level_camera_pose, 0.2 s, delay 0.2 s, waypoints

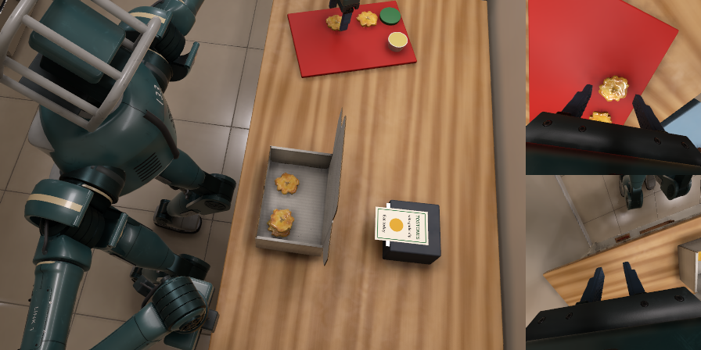R -119 928 120, 1 100 0, 28 0 96, 35. L 208 1050 953, 0 100 1, -29 -1 96, 73. Base. Camera 1098, 0 91 41, 100 0 0
R470732280501600500528500596035 L552763488500600501471499596073 B500500500

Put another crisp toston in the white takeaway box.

R470732280500600500528500596035 L552767489499600501472499596070 B500501500
